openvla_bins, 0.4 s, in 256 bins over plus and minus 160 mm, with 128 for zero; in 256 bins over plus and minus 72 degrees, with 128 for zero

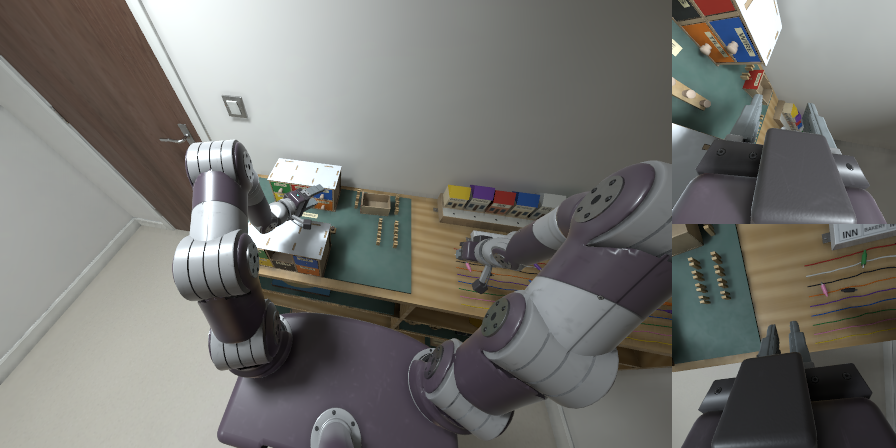R 391 95 682, 9 17 98, 98 17 -12, 18. L -69 -101 793, 62 -40 68, 39 -59 -71, 60. Base. Camera 823, 0 -59 -81

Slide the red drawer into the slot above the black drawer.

129 128 128 128 128 128 49 129 128 128 128 128 128 162 137 51 128
